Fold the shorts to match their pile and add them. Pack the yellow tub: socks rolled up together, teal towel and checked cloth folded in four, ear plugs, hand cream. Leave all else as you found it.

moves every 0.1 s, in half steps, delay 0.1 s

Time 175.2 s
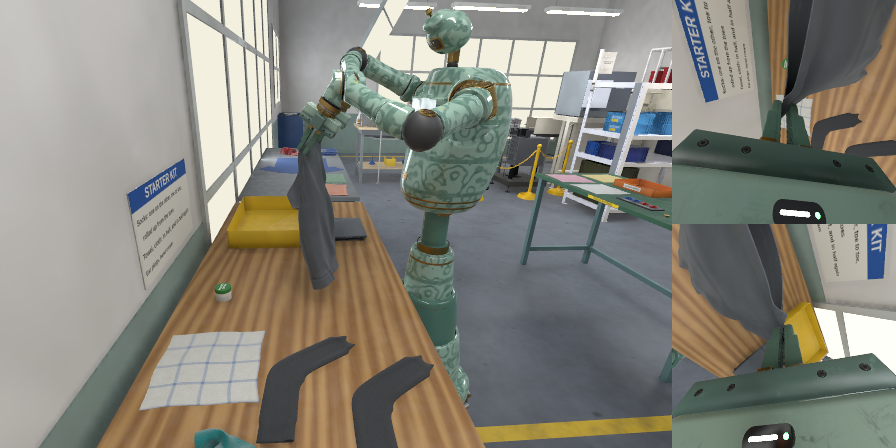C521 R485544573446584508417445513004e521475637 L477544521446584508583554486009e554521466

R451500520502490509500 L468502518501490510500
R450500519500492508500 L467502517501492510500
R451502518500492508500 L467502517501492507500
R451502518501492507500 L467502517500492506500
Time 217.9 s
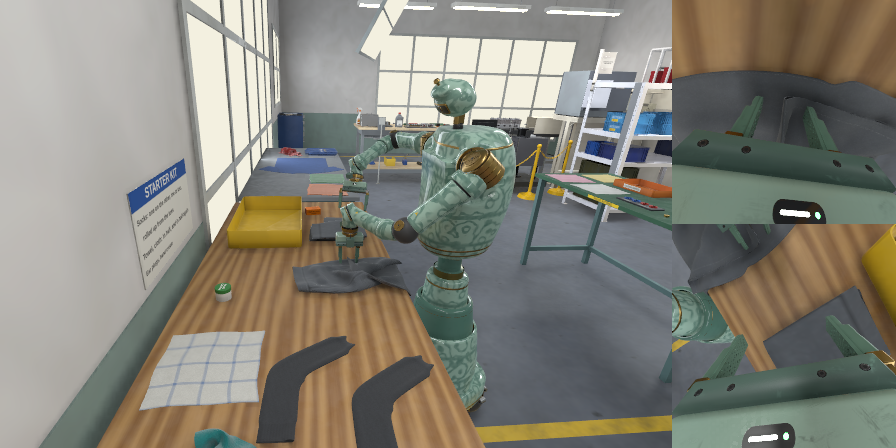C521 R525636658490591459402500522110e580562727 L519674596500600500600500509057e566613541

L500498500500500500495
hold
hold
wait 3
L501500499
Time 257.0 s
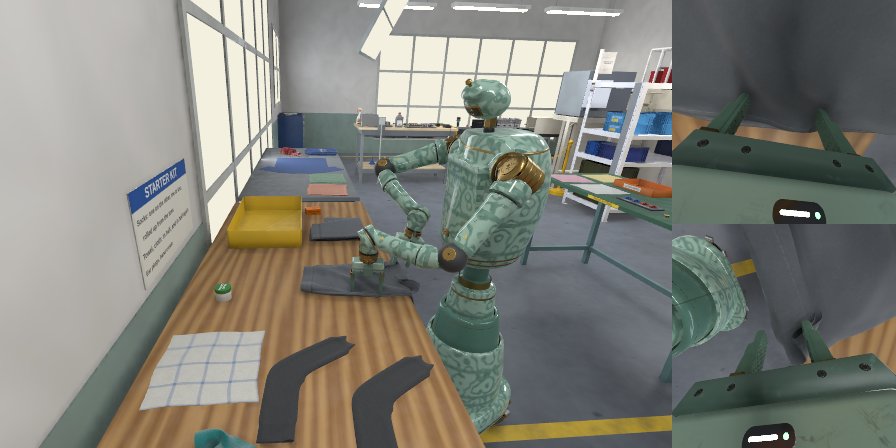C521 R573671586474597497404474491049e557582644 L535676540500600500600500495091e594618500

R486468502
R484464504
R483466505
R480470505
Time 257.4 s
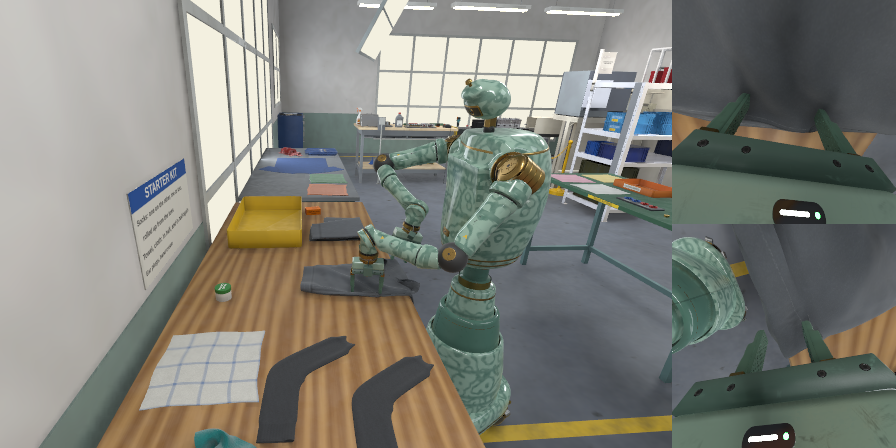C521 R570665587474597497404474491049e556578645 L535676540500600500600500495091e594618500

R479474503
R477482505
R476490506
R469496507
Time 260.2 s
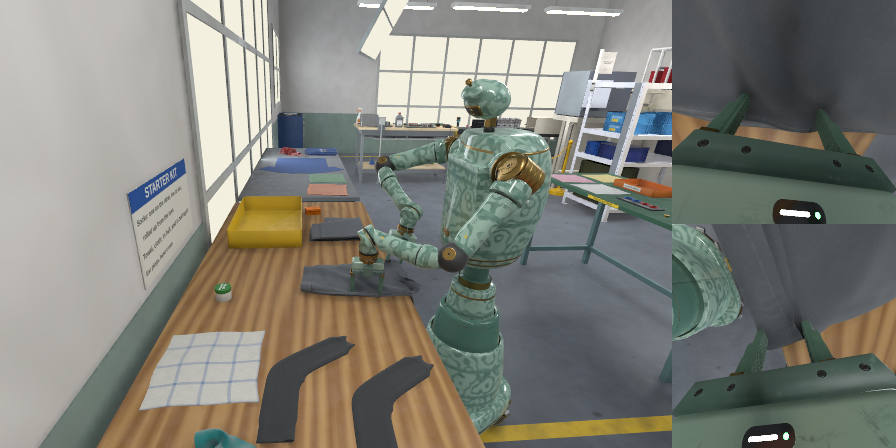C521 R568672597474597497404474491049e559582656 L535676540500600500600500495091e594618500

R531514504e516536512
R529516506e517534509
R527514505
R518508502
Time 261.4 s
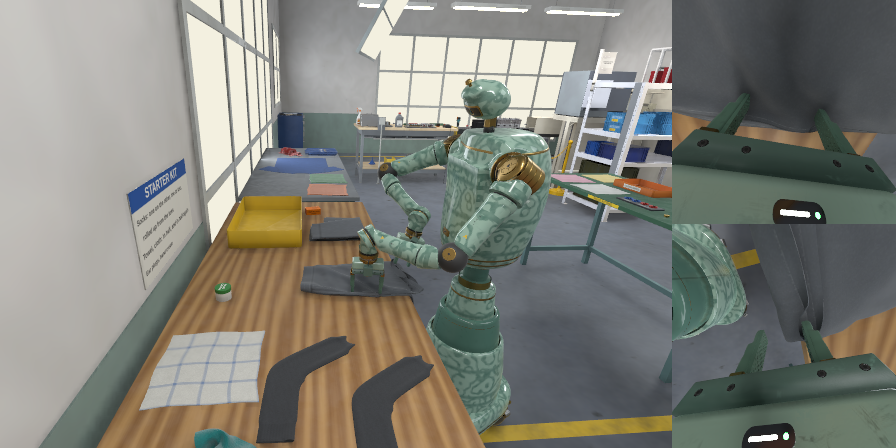C521 R577676598474597497404474491049e563590658 L535676540500600500600500495091e594618499

hold
hold
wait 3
R521500511
R543498520e520524522
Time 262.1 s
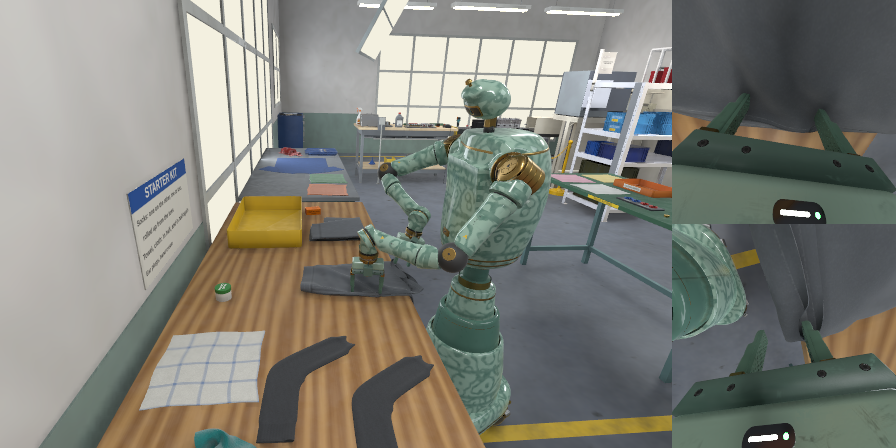C521 R577676598474597497404474491049e563590658 L535676540500600500600500495091e594618499

R544496522e528532531
R535494517500500500507e522522524
R519486509
R507476505500500500510
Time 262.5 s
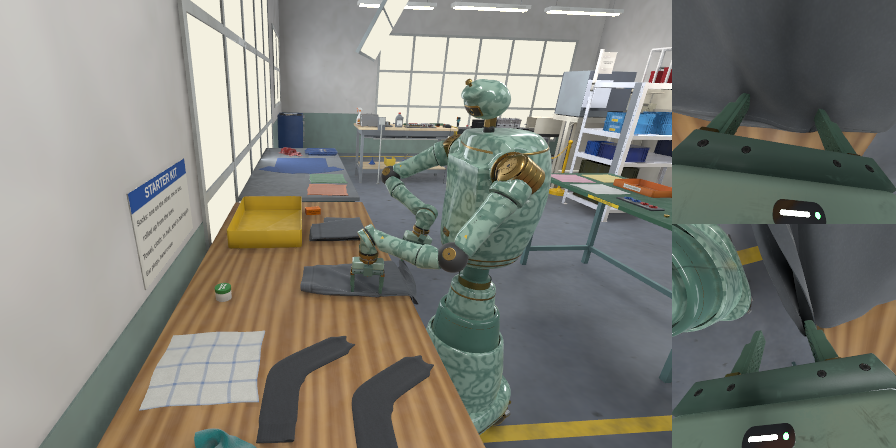C521 R586675602474597497404474491056e567595663 L535676540500600500600500495091e594618499

R497462500
R493448498500500500510
R490440498
R489440499501502499508
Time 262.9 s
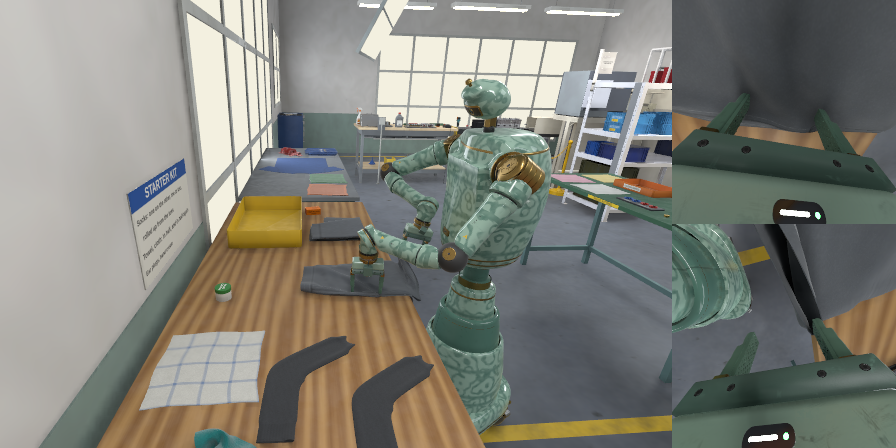C521 R585665602475597497404474491076e566591664 L535676540500600500600500495091e594618500

R486446499502504493500
R483454499501506489507
R478460496501508486500
R472464496501508486507
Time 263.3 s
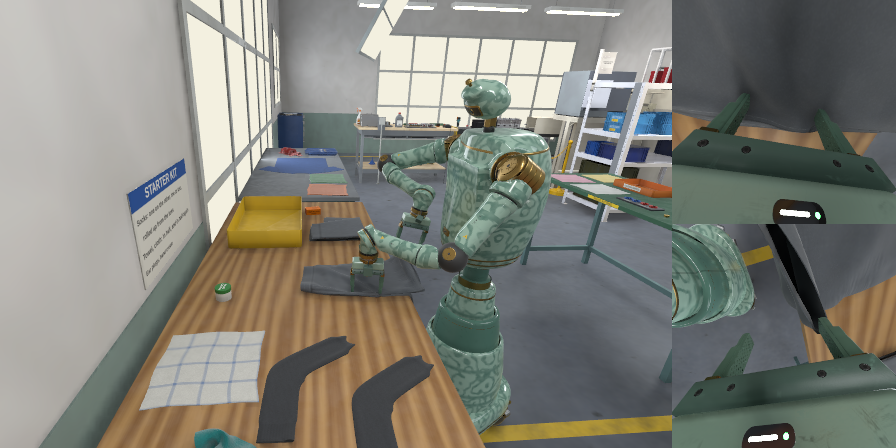C521 R582654602480598498402480494091e563582666 L535676540500600500600500495091e594618500

R468466494501508486500
R465468494501508486506
R462470494501508486500
R459472494502506487506
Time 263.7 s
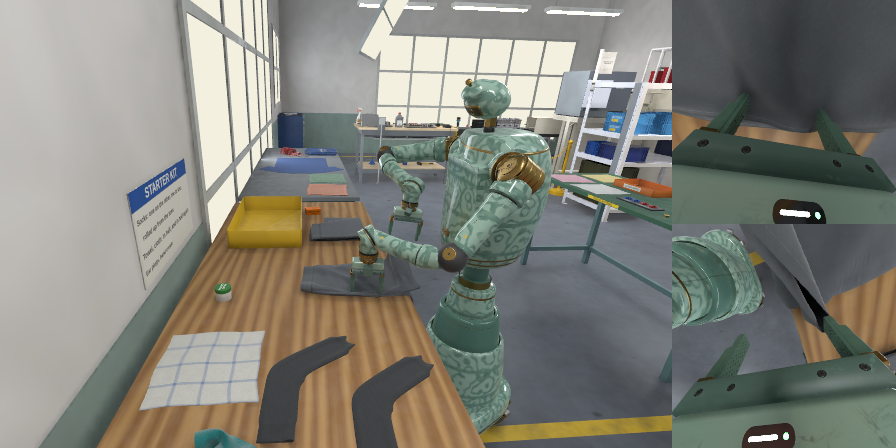C521 R575647601491600500400491500104e561573668 L535676540500600500600500495091e594618500

R459476494501506489500
R462480494501506489500
R475488496499504493500
hold
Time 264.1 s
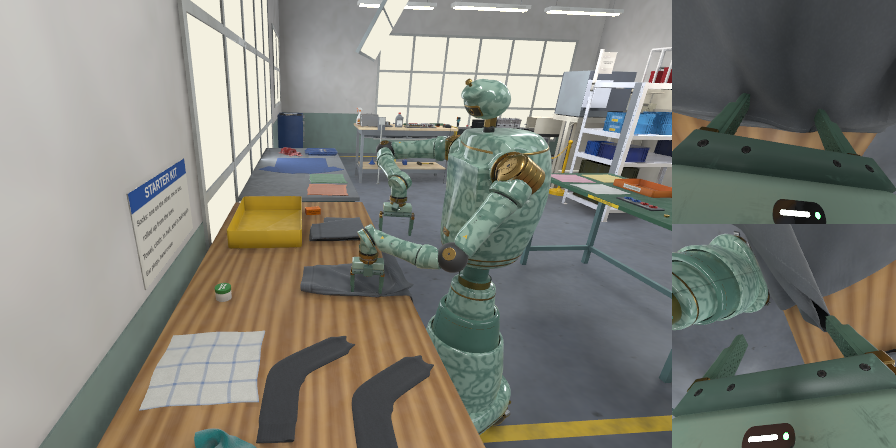C521 R566642600500600500400500505110e561567669 L535676540500600500600500495091e594618500

hold
hold
hold
hold
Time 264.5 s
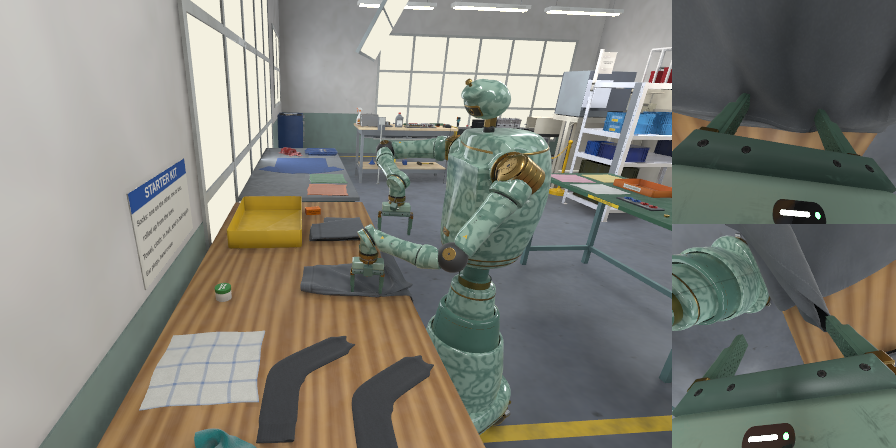C521 R566642600500600500400500505110e561567670 L535676540500600500600500495091e594618500

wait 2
R492484500501498501487
R486472499501494501475
R480474499500492500500
R476484498500494500492
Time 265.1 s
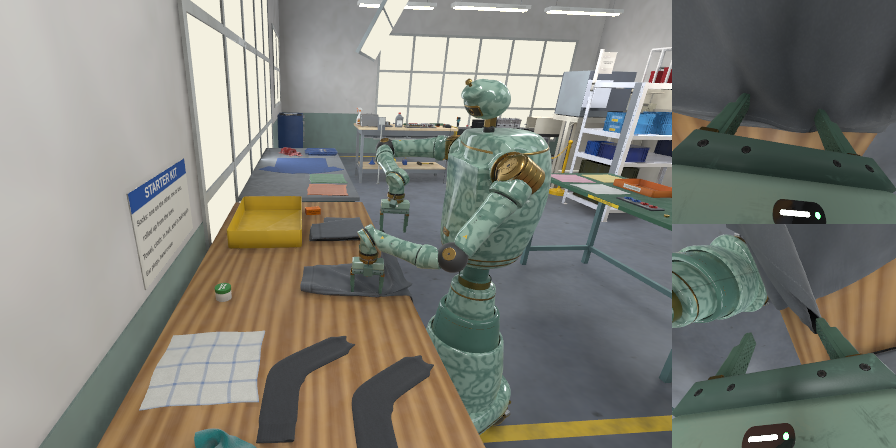C521 R564638600500600500400500502085e561565669 L535676540500600500600500495091e594618500

R468494494
R461500493501498501490
R457504488
R454506485500500500491
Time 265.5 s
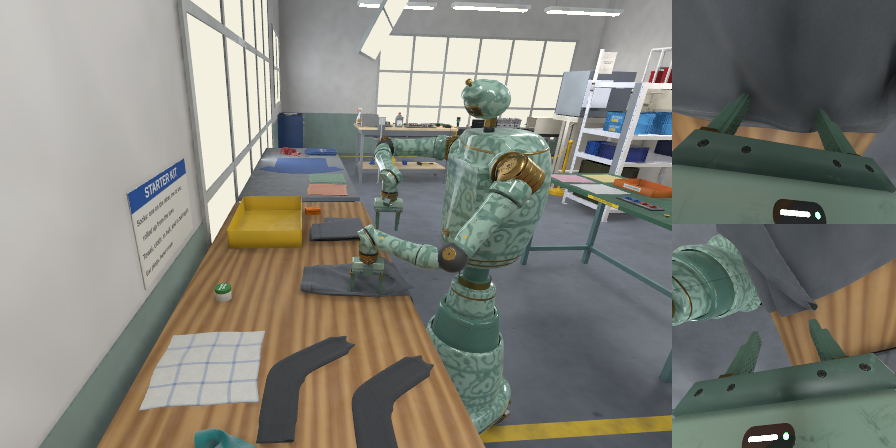C521 R557637598500600501400500500067e560563669 L535676540500600500600500495091e594618500

R457508485
R462508486500500500490
R471512486
R478516488499502501490
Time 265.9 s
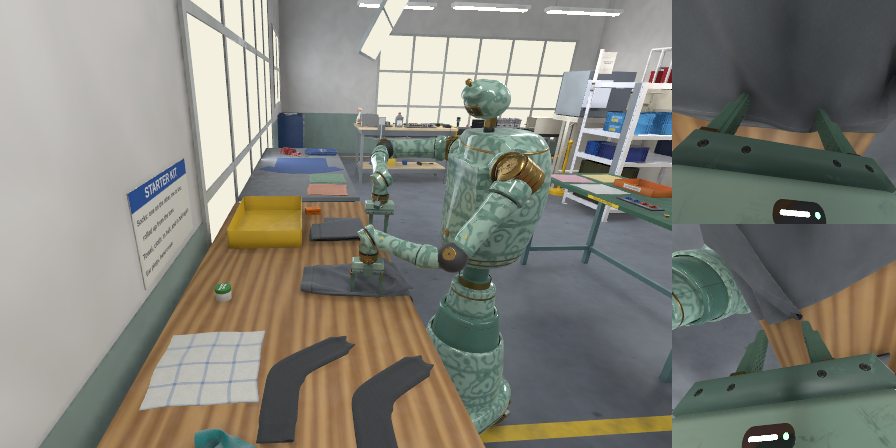C521 R548639595500600501400500499048e558565665 L535676540500600500600500495091e594618500

R482522486
R487528485499500501492
R491534487
R492536488501500501492
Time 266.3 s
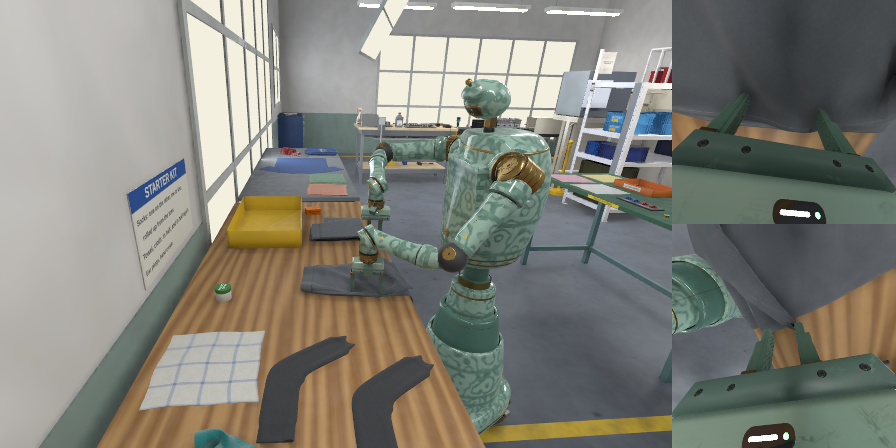C521 R544645592500600500400500500030e558569661 L535676540500600500600500495091e594618500

R495540488
R496538487
R497522494
hold
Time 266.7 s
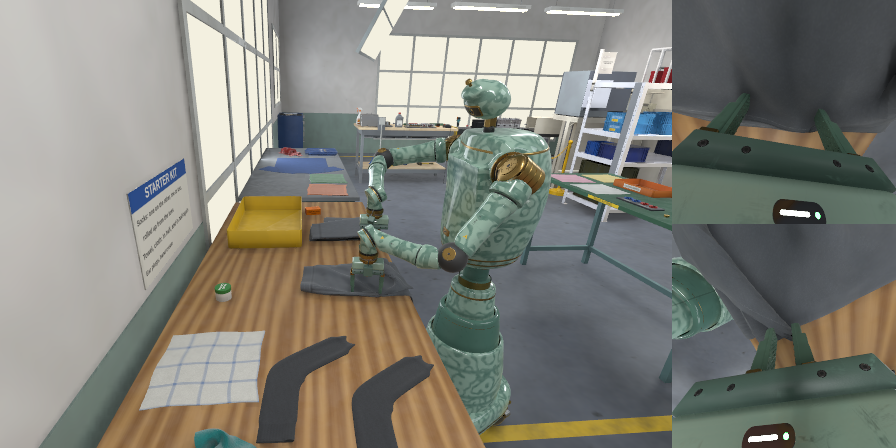C521 R543653590500600501400500500022e557574657 L535676540500600500600500495091e594618500

R500500500
hold
R503500500
R515500502
R527500503499500499500
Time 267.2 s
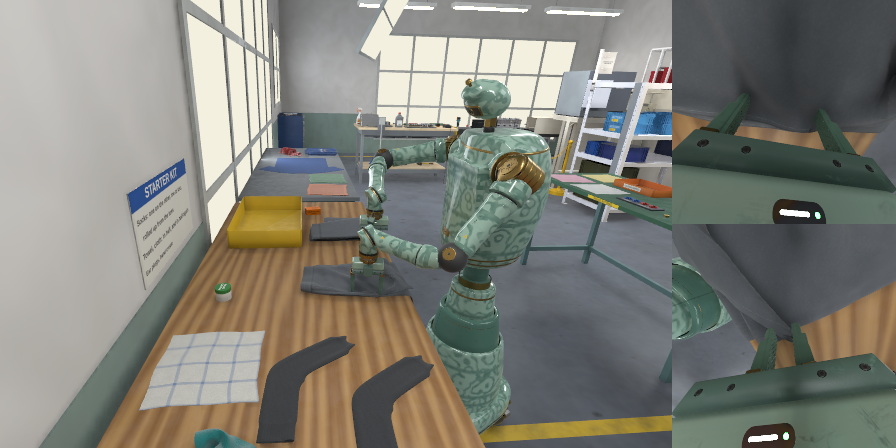C521 R543653590499600501400499500022e558575657 L535676540500600500600500495091e594618500

R532500503
R535500506
R535500506
R534498504
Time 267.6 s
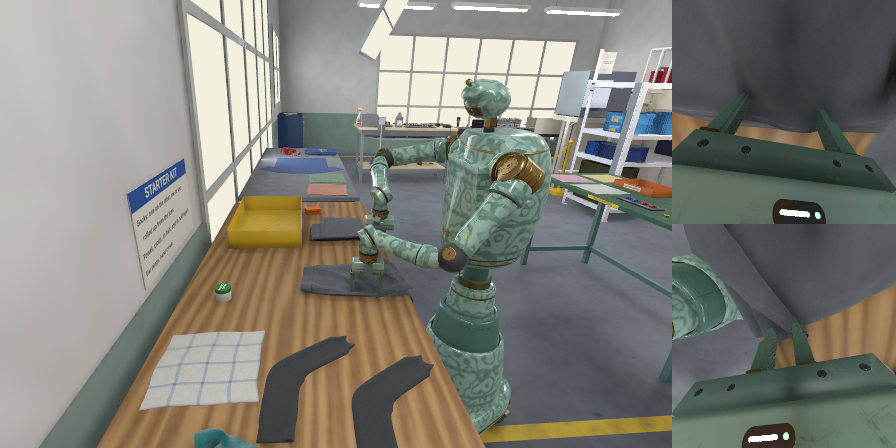C521 R550653591500600500400500500022e558575659 L535676540500600500600500495091e594618500

R537500504
R538500506
R538500506499498499500
R539502505
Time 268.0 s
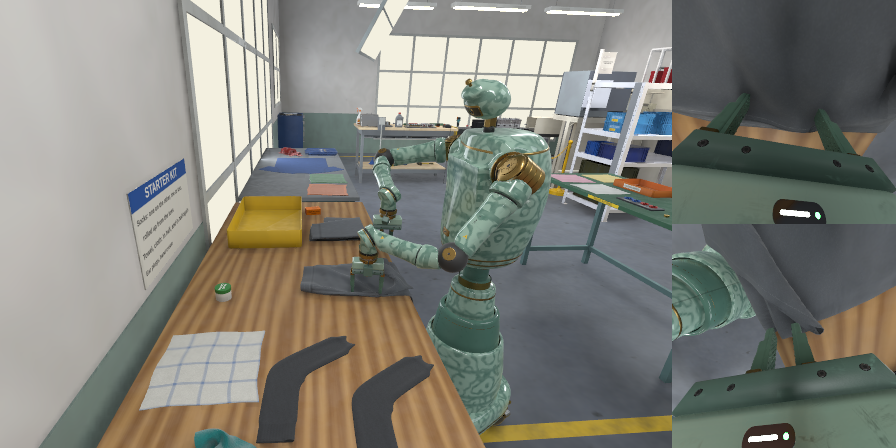C521 R558653592500600500400500500022e559575661 L535676540500600500600500495091e594618500

R541506506
R542508508
R542512508
R541516506
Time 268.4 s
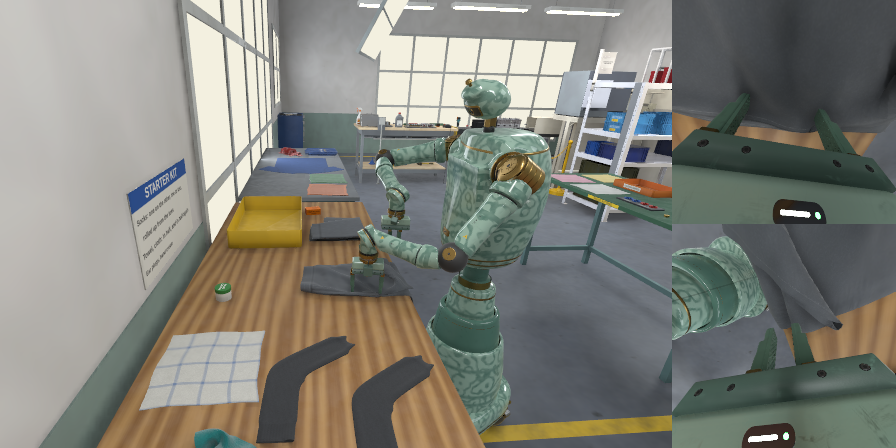C521 R567654593500600499400500499022e560576662 L535676540500600500600500495091e594618500

R541518506
R539518505
R535520506
R532520506
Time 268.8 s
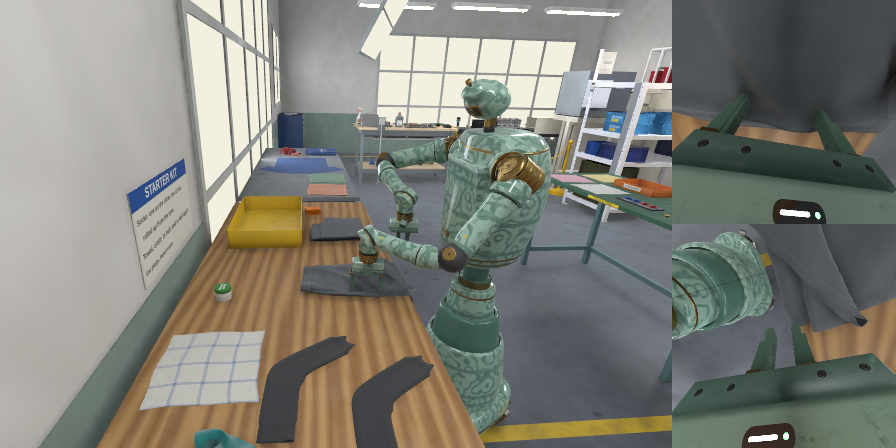C521 R576658595500600499400500499022e561580662 L535676540500600500600500495091e594618500

R531520504
R531522504
R528524504
R525524504
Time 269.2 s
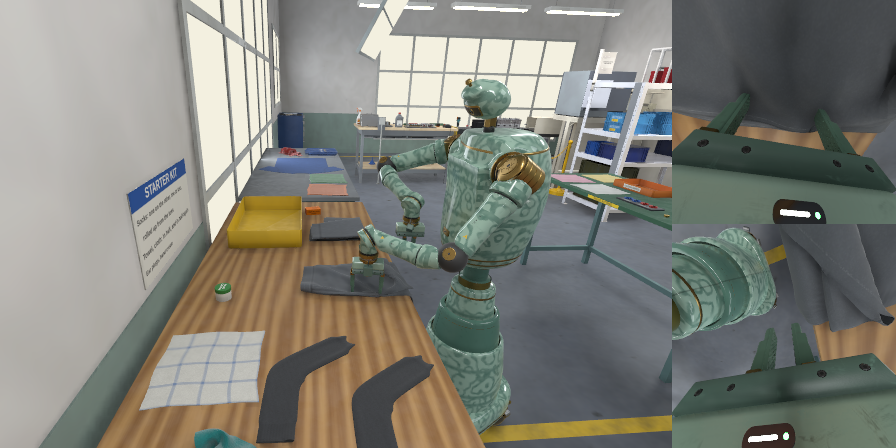C521 R583663596500600499400500499022e562584662 L535676540500600500600500495091e594618500

R524526505
R522526504
R521526505
R518526505
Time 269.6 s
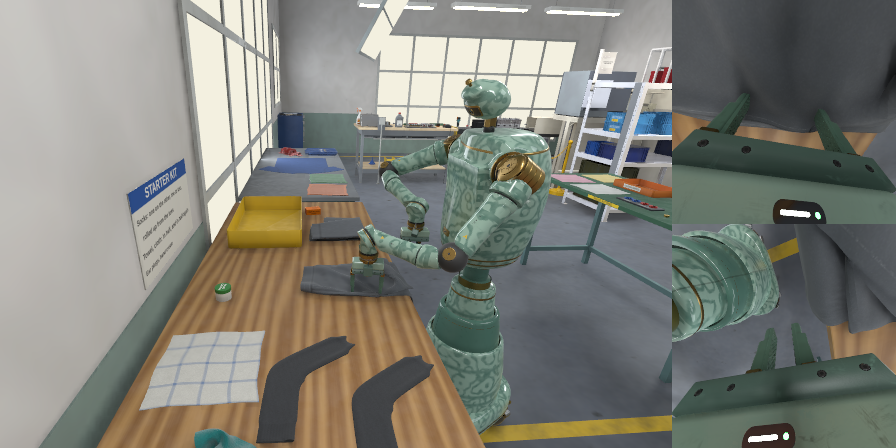C521 R588668597500600499400500499022e564590662 L535676540500600500600500495091e594618500

R511516503
hold
hold
R489472502500502500513
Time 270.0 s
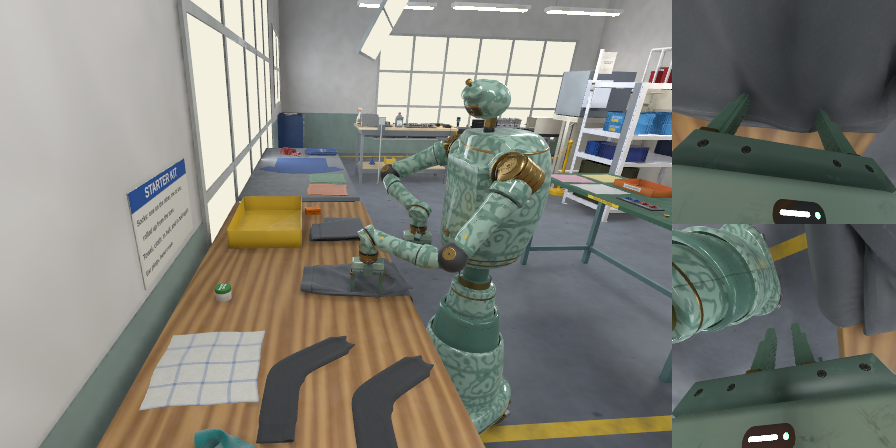C521 R591672598500600499400500499022e566592662 L535676540500600500600500495091e594618500

R478444506500502500528
R470436509501500499500
R463440510503500500516
R457450509
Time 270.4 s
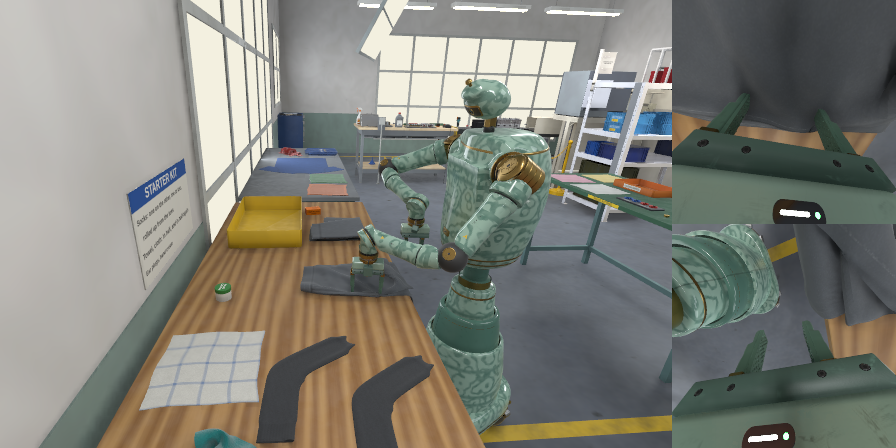C521 R587662599500600499400500500050e563585664 L535676540500600500600500495091e594618500

R453462511501500499503
R446476512
R439486513500500500503
R434490511
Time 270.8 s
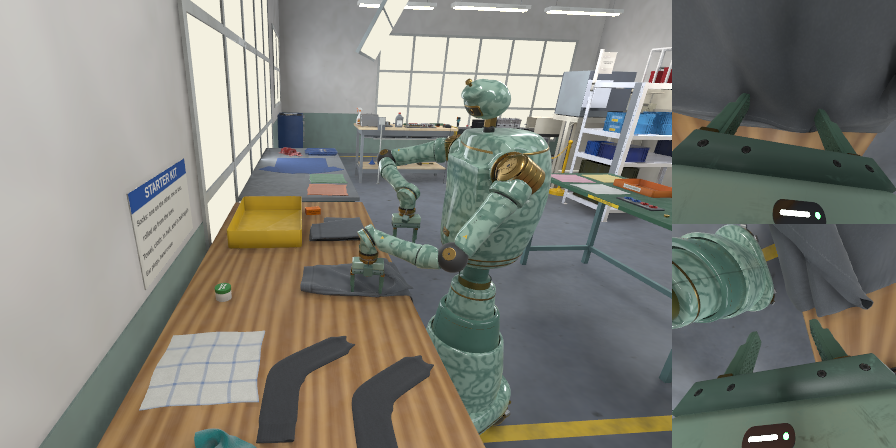C521 R576654601501600500400501500069e562576669 L535676540500600500600500495091e594618500

R430492512501500501503
R429494511
R427496509
R427496509
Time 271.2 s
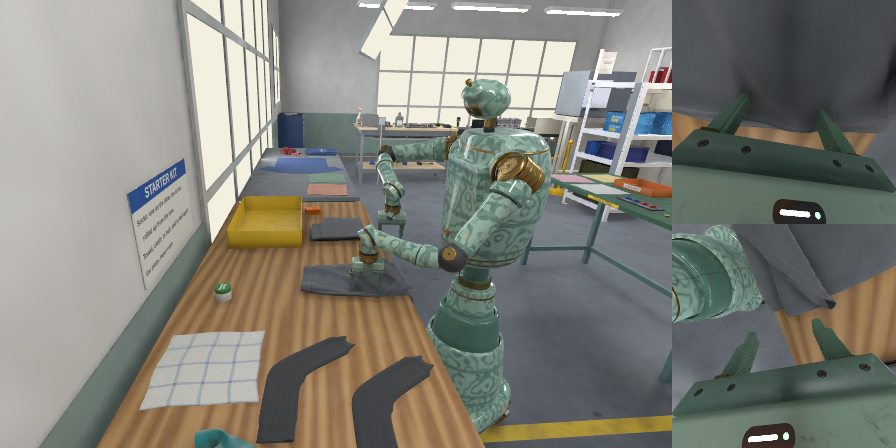C521 R561652604500600501400500500075e563573672 L535676540500600500600500495091e594618500

R433498510
R460500507
R487500501499500501505
hold
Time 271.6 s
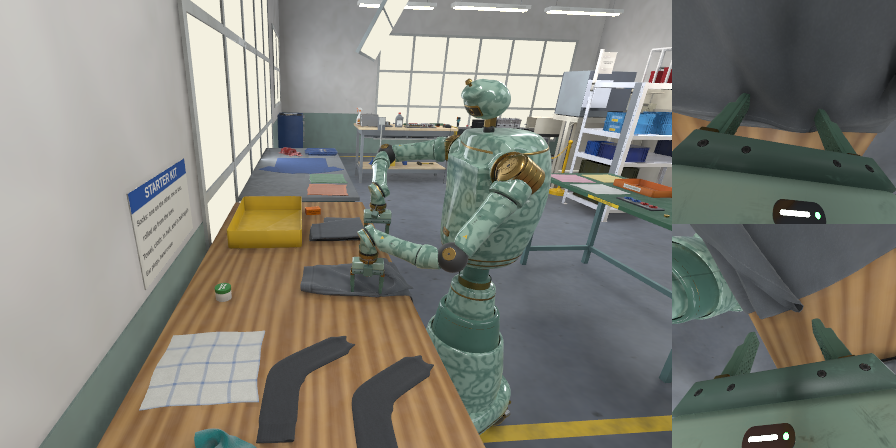C521 R548652606501600501400501500075e563571672 L535676540500600500600500495091e594618500

R500498500500500500497
hold
R500500500
hold
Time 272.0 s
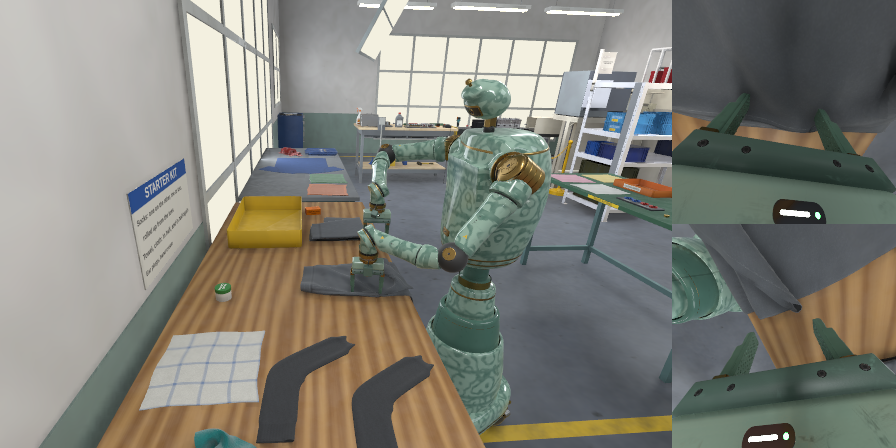C521 R548652606501600500400501500077e563571672 L535676540500600500600500495091e594618500

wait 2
R490510495500498500494
R479520492500496500487
R478526491500496500500
R479528492499496501492
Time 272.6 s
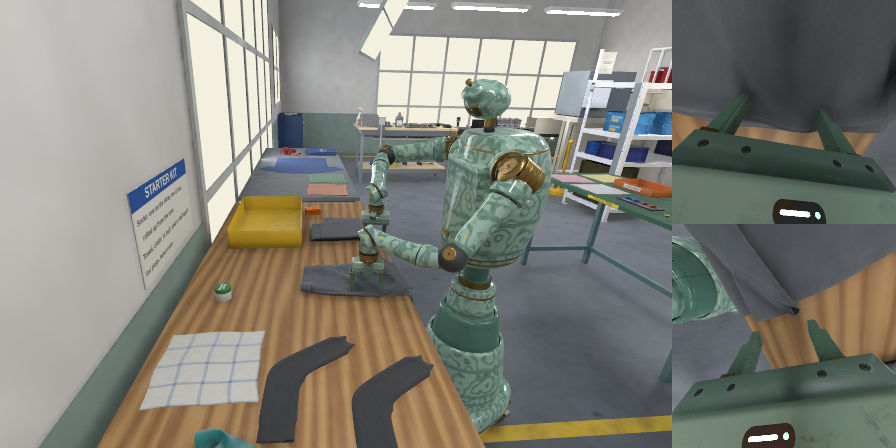C521 R546654605501600500400501499064e562573670 L535676540500600500600500495091e594618500

R482530492500496503500
R486532494500494503497
R492536494
R494536497
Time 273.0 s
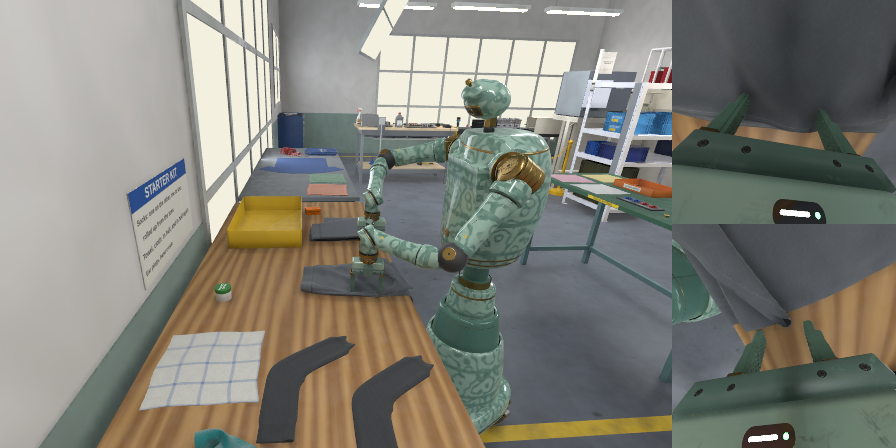C521 R542661603500600500400500495053e562577667 L535676540500600500600500495091e594618500

R497536497
R499534499500500500496
R499534499
R499530499
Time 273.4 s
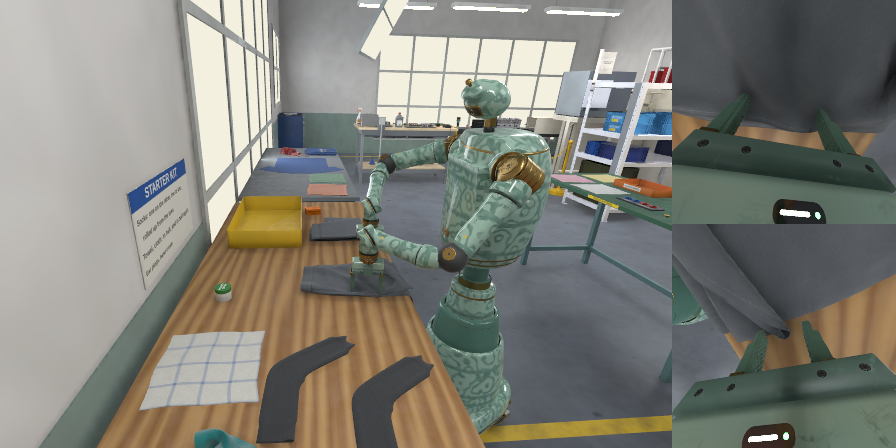C521 R541669603500600500400500494049e562582664 L535676540500600500600500495091e594618500

R499518499
hold
hold
hold
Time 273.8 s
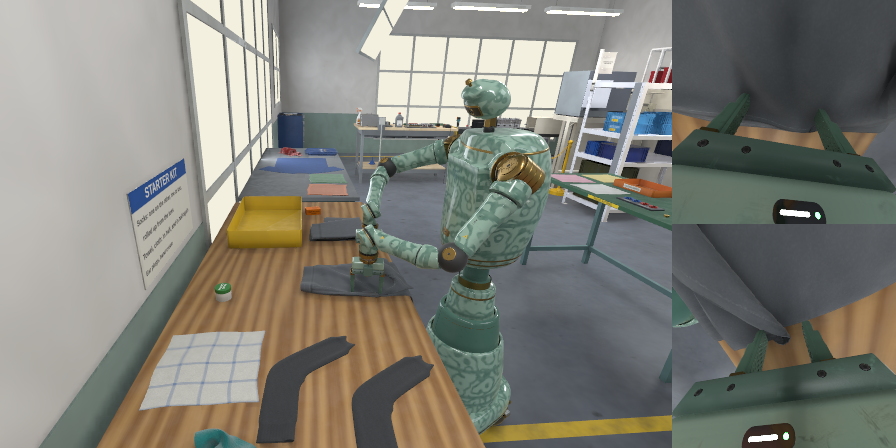C521 R541673602500600500400500494049e563585663 L535676540500600500600500495091e594618500

R500498500500500500473
hold
R500500500
hold
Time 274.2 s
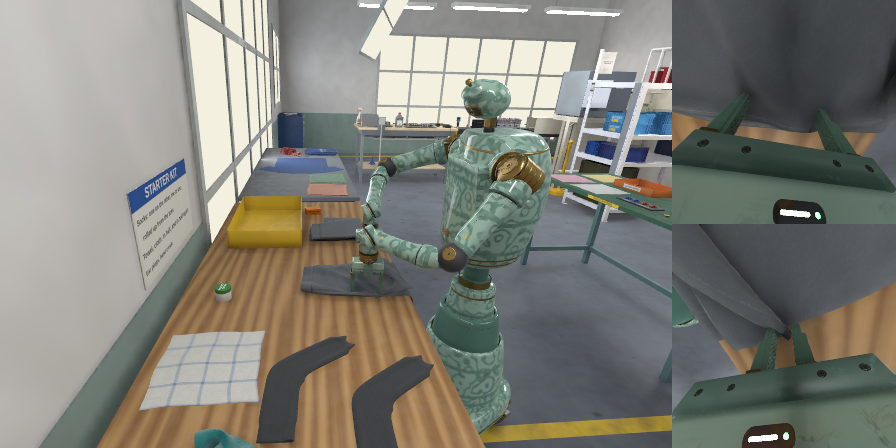C521 R541673602500600500400500494022e563585663 L535676540500600500600500495091e594618500

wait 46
R500500500500500500490
R500500500500500500490
R500500500500500500490
R500500500500500500494
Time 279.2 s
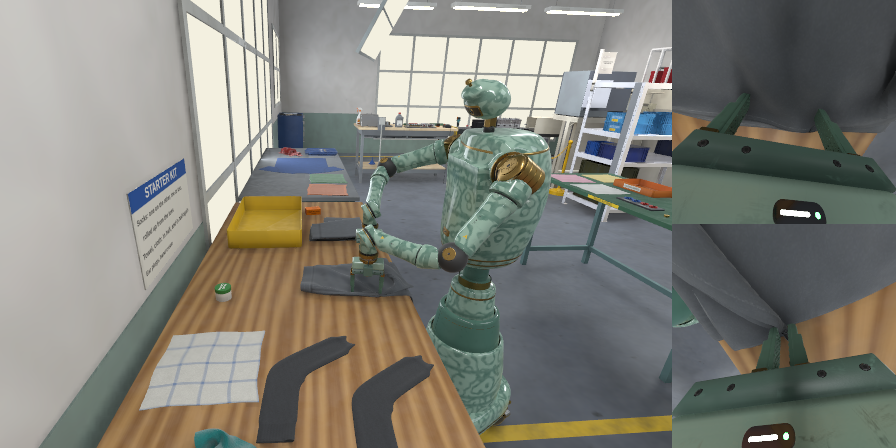C521 R541673602500600500400500494012e563585663 L535676540500600500600500495091e594618500

R500500500500500500494
hold
R500498500500500500495
hold
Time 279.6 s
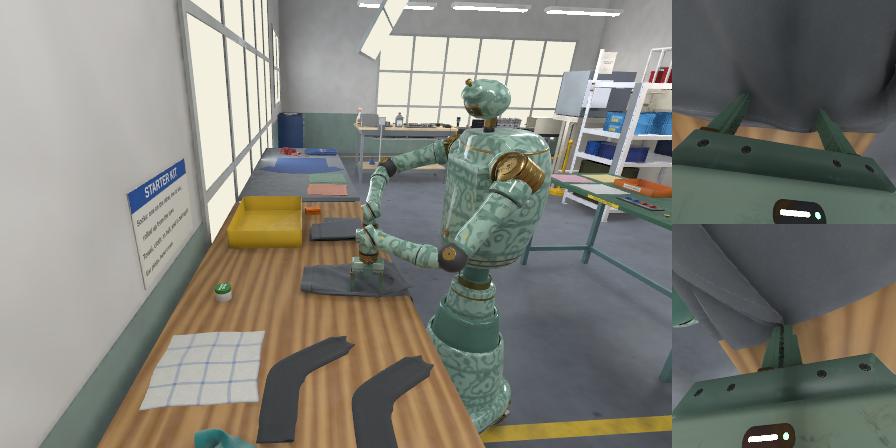C521 R541673602500600500400500494002e563585663 L535676540500600500600500495091e594618500

R500500500
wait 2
R506486500500500503500
R511472501498500507500
R515468502500500508500
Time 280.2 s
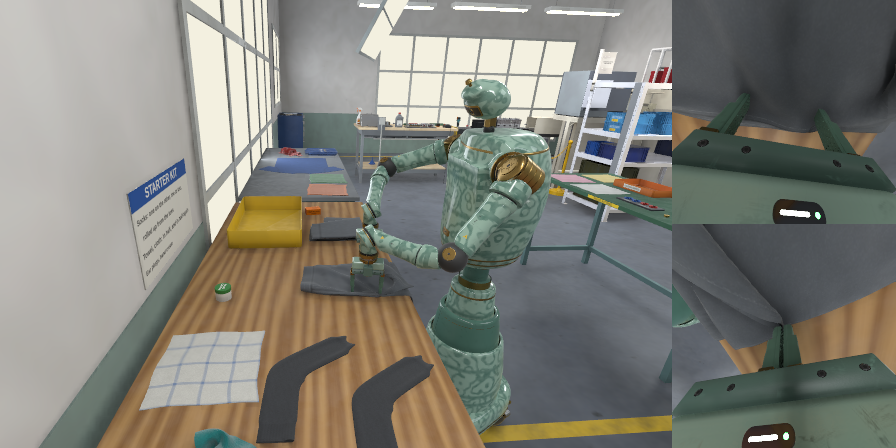C521 R542672602499600500400499494002e563584664 L535676540500600500600500495091e594618500

R518472502500500508500
R520476501500500508500
R521480500499500511500
R524482500498502513500
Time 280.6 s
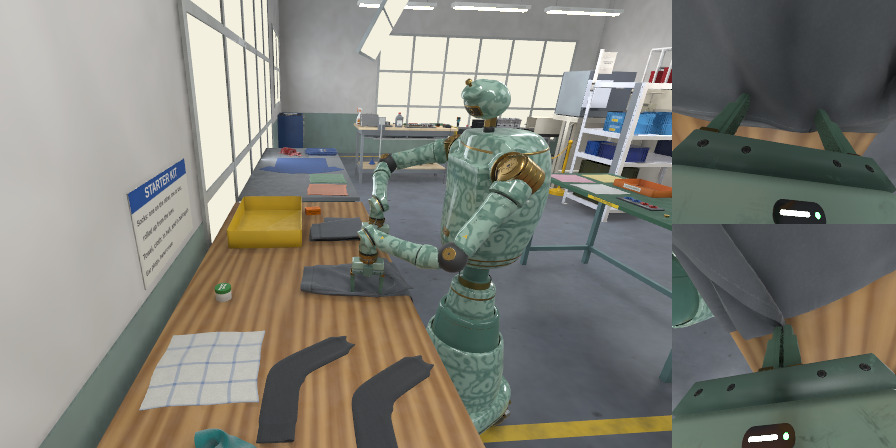C521 R545666603492600499400492494002e564581668 L535676540500600500600500495091e594618500

R528482501499502514500
R532484503499500514500
R535486503499500514500
R538488503499500514500
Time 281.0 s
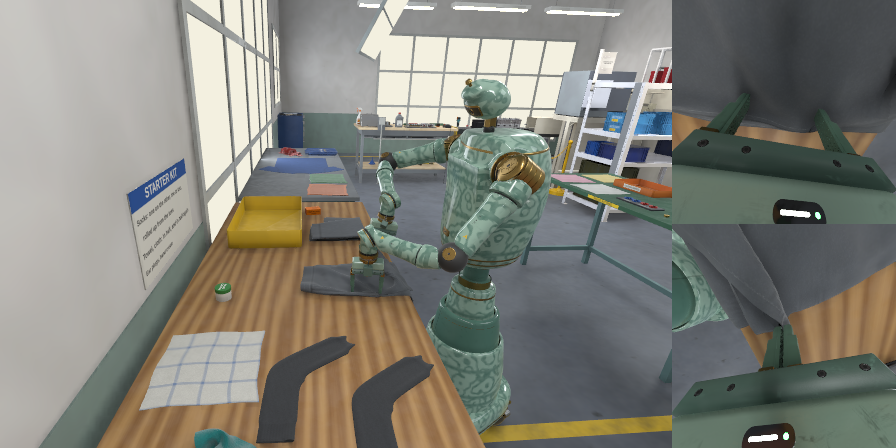C521 R552662603481598498402481495002e565581671 L535676540500600500600500495091e594618500

R539490505501500516500
R539492505499500517500
R539494505498500515500
R541500503499500511500
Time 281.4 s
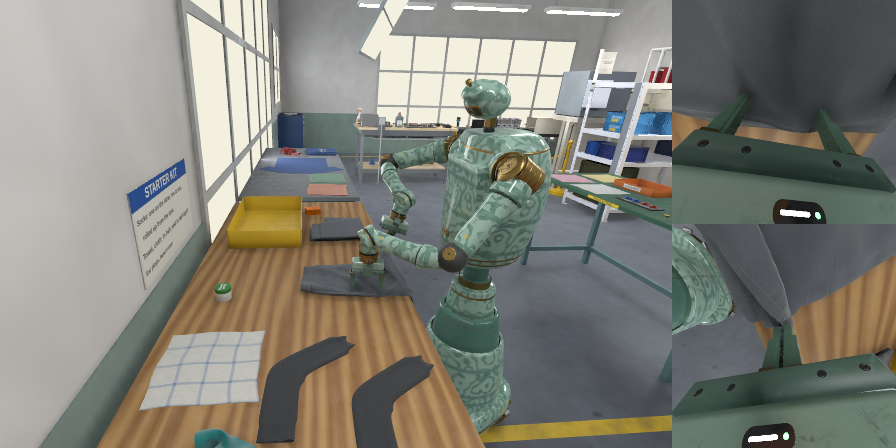C521 R560659604470595497405470495002e567583673 L535676540500600500600500495091e594618500

R541504503500500508500
R541510503500500506500
R542514505500500506500e507524493
R541518506500500506500
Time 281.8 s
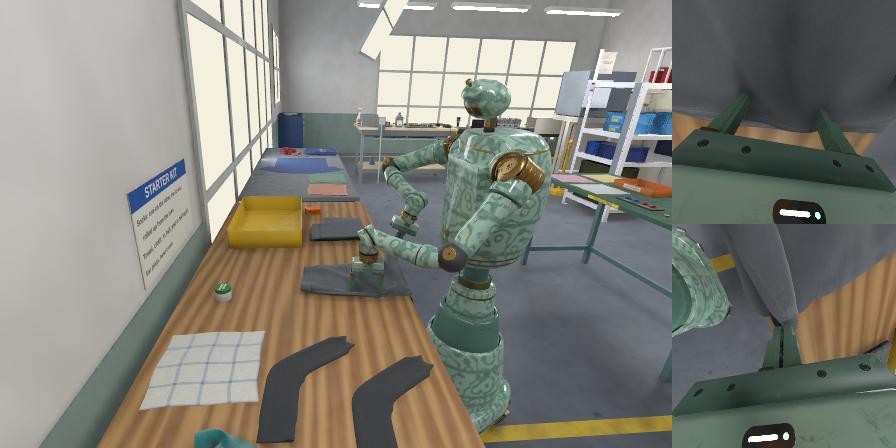C521 R569660605463593497407463496002e569588673 L535676540500600500600500495091e594618500

R535520506500500506500
R531522504500500506500
R527524503
R521524502500500503500
